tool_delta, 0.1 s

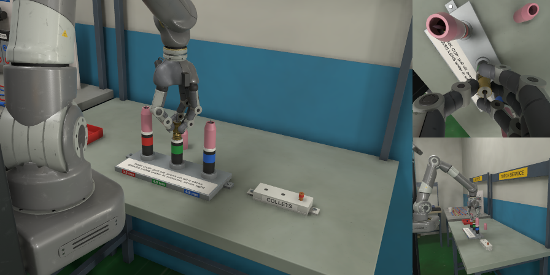R -70 422 1019, 0 100 0, 86 0 51, 16, tips 0 -15 175, 30 4 174, 0 24 179, -30 4 174. Camera 570, 1 41 91, 100 -3 0

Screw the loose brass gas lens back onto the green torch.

R500501500500500551485t500514494i500500500m500479493r500500500
